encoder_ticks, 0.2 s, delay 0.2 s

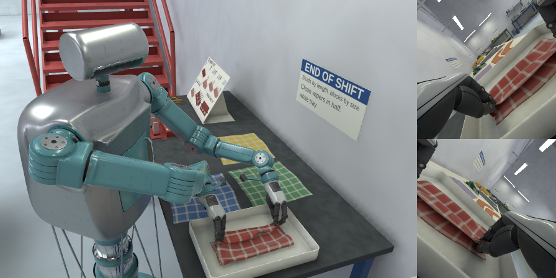R joints 78 -19 -120 73 56 -115 155, 411 1 36, 20 -28 -94, 54 -77 34, 0, tips 16 39 125, 21 50 125, 4 48 126. L joints 38 21 -27 72 71 -52 -51, 587 124 36, 20 -28 -94, -54 77 -34, 0, tips 16 -39 125, 24 -48 125, 4 -47 126. Torso joints 336. Base. Camera 569 -762 834, -22 84 -49, 96 27 2
2937,1832,678,2883,2682,740,3816,0,16,39,125,21,50,125,4,48,126,2485,2283,1741,2864,2861,1458,1464,0,16,-39,125,24,-48,125,4,-47,126,336,0,0,2048

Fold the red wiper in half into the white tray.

2931,1842,697,2891,2672,741,3808,0,17,58,118,20,38,121,5,42,123,2493,2285,1733,2863,2846,1447,1485,0,17,-57,118,19,-37,121,4,-42,122,336,0,0,2048
